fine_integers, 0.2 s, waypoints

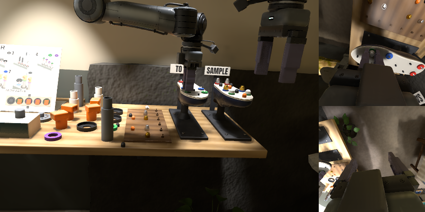R 525 -101 286, 0 0 -100, 0 -100 0, 94. L 418 236 181, 0 0 -100, -11 99 0, 19. Base. Camera 239 -600 345, 10 96 -27, 99 -8 6
52491,-10057,28552,-31416,-1,-1,9400,41811,23581,18090,-1666,31339,-46,1856,0,0,0

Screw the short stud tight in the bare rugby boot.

52491,-10060,28555,-31416,-1,-1,9400,41799,23580,18104,-1631,31342,-54,867,2,0,0
